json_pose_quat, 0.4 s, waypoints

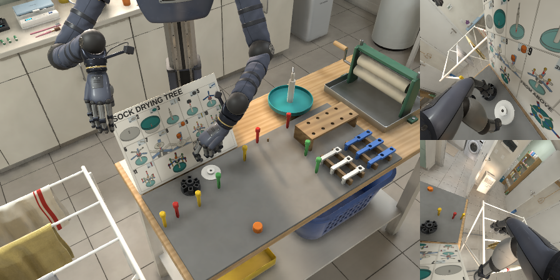R 546 -241 1195, 0 0 -100, 100 0 0, 96, tips 15 -12 123, 21 106 124, 4 106 125, -13 107 122, -28 104 102. L 536 52 964, -1 0 -100, -35 94 0, 59, tips 15 -10 124, 24 -83 126, 7 -84 125, -9 -40 66, -21 -39 59. Base. Camera 1489 -6 1984, -71 5 -71, 12 99 -5
{"right": {"position": [0.546, -0.241, 1.195], "rotation": [0.000, 0.707, 0.707, -0.001], "gripper": 0.096, "thumb": [0.015, -0.012, 0.123], "index": [0.021, 0.106, 0.124], "middle": [0.004, 0.106, 0.125], "ring": [-0.013, 0.107, 0.122], "little": [-0.028, 0.104, 0.102]}, "left": {"position": [0.536, 0.052, 0.964], "rotation": [0.006, 0.178, -0.984, 0.001], "gripper": 0.059, "thumb": [0.015, -0.010, 0.124], "index": [0.024, -0.083, 0.126], "middle": [0.007, -0.084, 0.125], "ring": [-0.009, -0.040, 0.066], "little": [-0.021, -0.039, 0.059]}, "base": [0.000, 0.000, 0.000]}

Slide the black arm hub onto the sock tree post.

{"right": {"position": [0.546, -0.240, 1.195], "rotation": [0.000, 0.707, 0.707, 0.000]}, "left": {"position": [0.597, -0.022, 0.940], "rotation": [-0.002, 0.236, -0.972, -0.001], "index": [0.024, -0.084, 0.126], "ring": [-0.010, -0.040, 0.065]}}
